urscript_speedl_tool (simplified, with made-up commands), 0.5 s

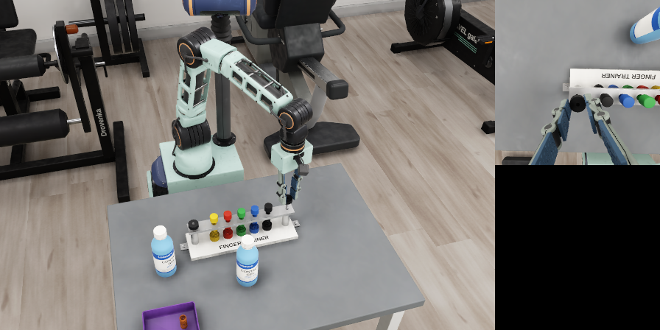R 125 998 982, 0 100 0, -85 0 -53, 28. Base. Camera 2034, 1 67 74, 100 -1 0

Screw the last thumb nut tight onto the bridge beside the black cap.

speedl(in_tool([0.001, 0.002, 0.009, 0.00, 0.00, -0.02]), a=5)
rq_move(223)
set_base([0.000, 0.000, 0.000])
